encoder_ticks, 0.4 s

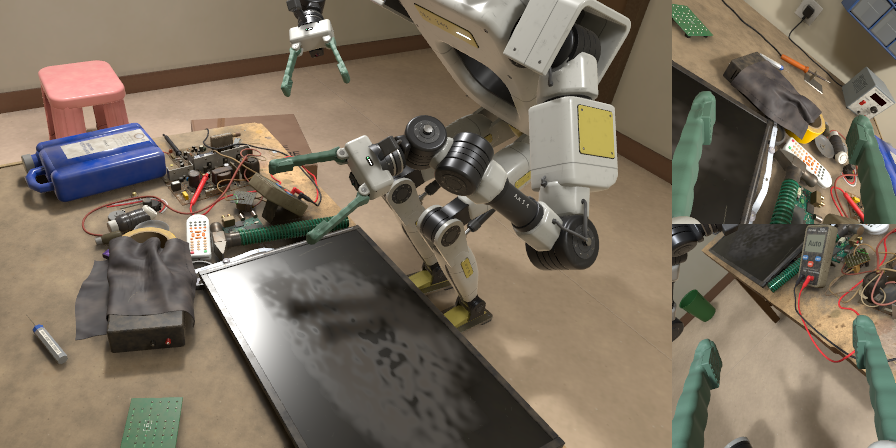R joints 159 51 -127 144 -4 -19 -63, 511 -46 867, 36 83 -43, 80 -51 -32, 124. L joints 63 38 -7 125 -32 -57 -89, 759 344 861, 97 -5 -25, 7 -88 46, 124. Torso joints 176. Camera 1138 1063 1425, -43 -67 -60, -87 50 7
3857,2634,598,3686,2007,1832,1335,124,2765,2476,1963,3466,1689,1398,1040,124,176

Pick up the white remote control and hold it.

3855,2635,598,3685,2008,1833,1333,124,2966,2268,1903,3307,1531,1150,1150,124,177
